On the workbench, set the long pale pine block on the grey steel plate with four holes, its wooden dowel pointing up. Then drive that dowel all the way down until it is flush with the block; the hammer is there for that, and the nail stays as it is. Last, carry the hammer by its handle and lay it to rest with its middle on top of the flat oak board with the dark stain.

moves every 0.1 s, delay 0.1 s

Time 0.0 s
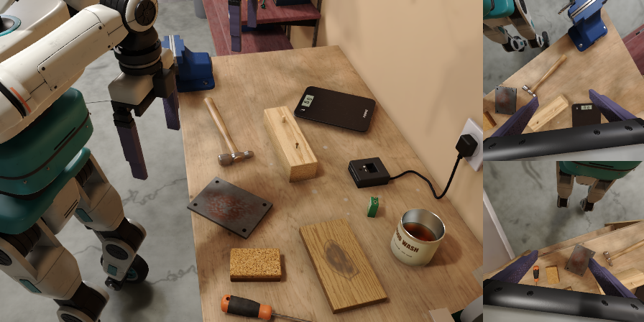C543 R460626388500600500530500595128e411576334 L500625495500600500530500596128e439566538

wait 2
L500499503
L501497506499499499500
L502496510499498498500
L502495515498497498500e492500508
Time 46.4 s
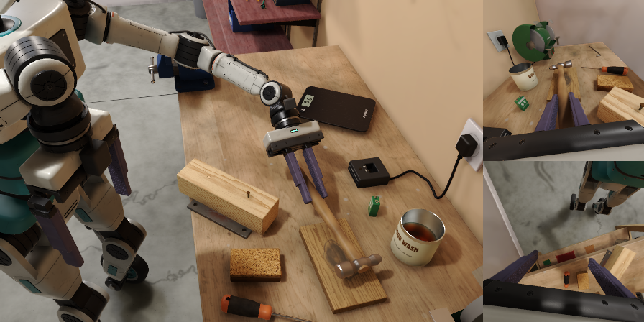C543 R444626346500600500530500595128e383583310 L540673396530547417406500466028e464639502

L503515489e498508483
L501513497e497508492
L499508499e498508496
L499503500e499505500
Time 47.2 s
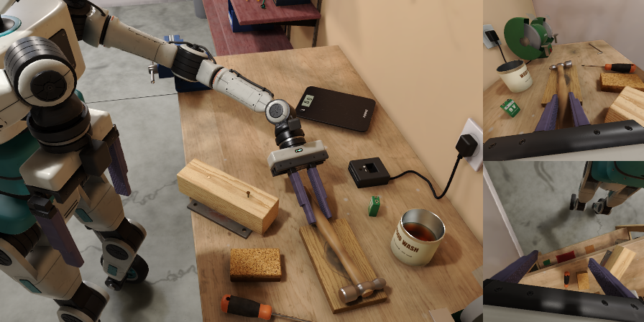C543 R444626346500600500530500595128e383583310 L542680390530546416406500467028e463642493

L499500500501500500520
hold
hold
hold
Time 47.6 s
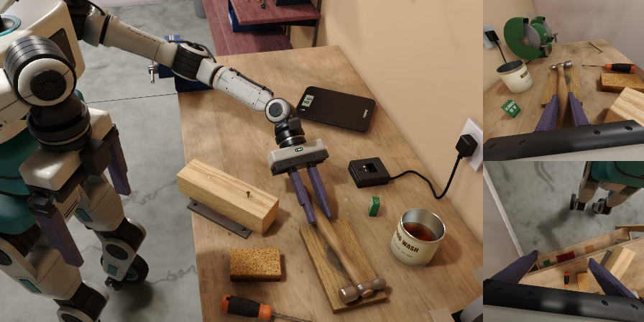C543 R444626346500600500530500596128e383583310 L542680390530547417406500466028e464641493

hold
L500500500
L500499500
L499492501
L499484504
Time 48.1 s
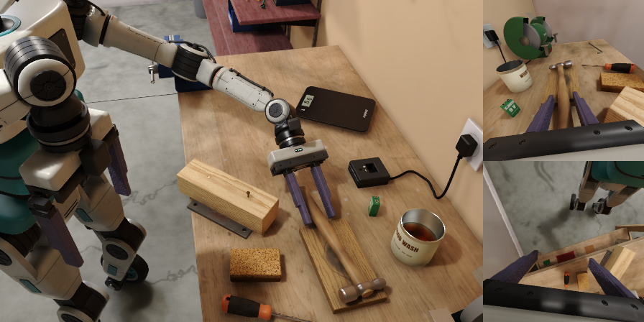C543 R444626346500600500530500595128e383583310 L542680390530547417406500467048e463641493

L498475507
L497468509
L496463512
L495461513
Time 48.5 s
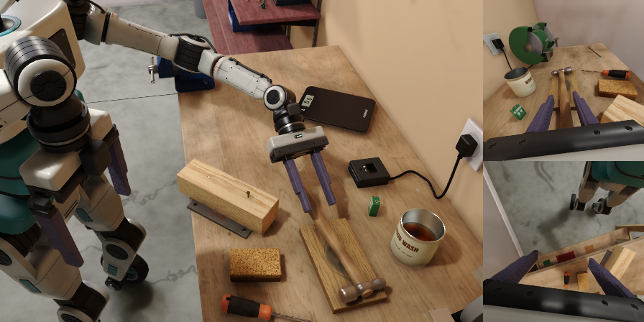C543 R444626346500600500530500595128e383583310 L541670392530547417406500466048e465637499

L495463513
L495469512
L496476510
L498482507
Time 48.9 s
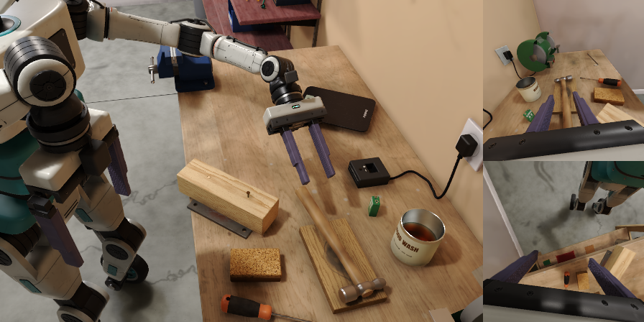C543 R444626346500600500530500595128e383583310 L539654398530547417406500466048e466631507

L499492504
hold
L500500500
hold
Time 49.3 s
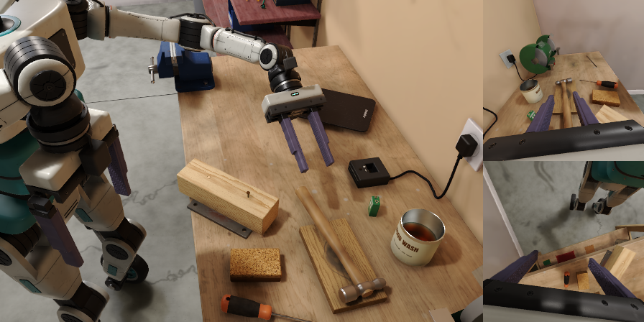C543 R444626346500600500530500595128e383583310 L538649400530547417406500467048e466629510

hold
hold
hold
L500501500
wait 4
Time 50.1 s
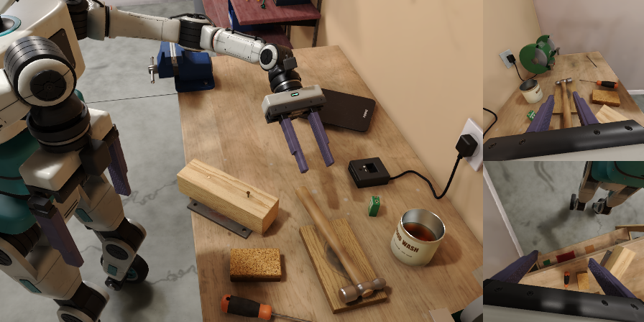C543 R444626346500600500530500595128e383583310 L538650400530547417406500467048e466629509

hold
hold
hold
hold
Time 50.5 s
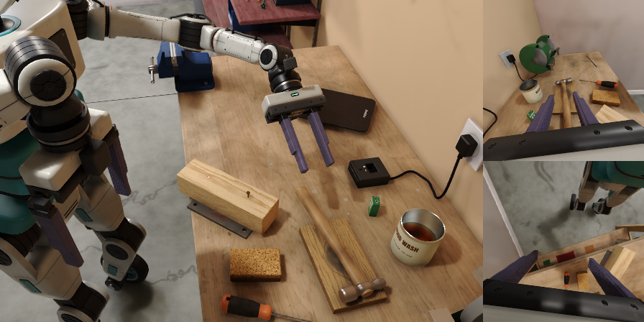C543 R444626346500600500530500595128e383583310 L538650400530547417406500467048e466629509

hold
hold
hold
hold
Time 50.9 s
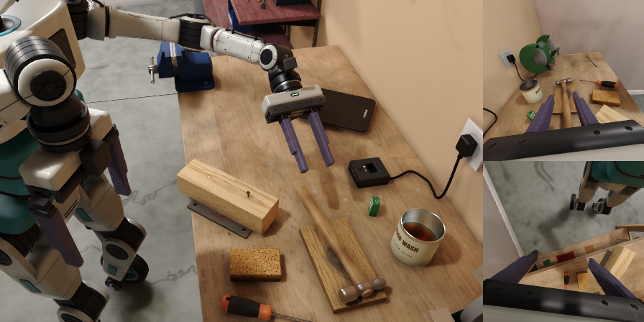C543 R444626346500600500530500595128e383583310 L538650400530547417406500467048e466629509

done
